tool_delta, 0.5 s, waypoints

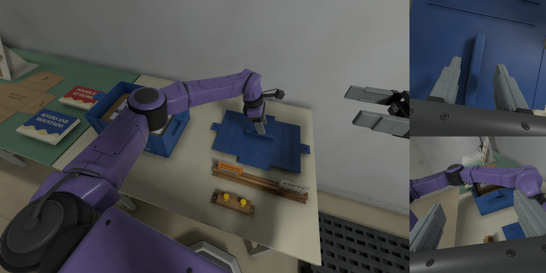R 313 237 268, -92 7 39, 40 15 91, 94. L 234 530 465, 43 89 -14, -32 0 -95, 46. Base. Head 25 52. Camera 615, 0 79 62, 100 0 0

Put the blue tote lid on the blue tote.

R500500500 L478499543500500500500
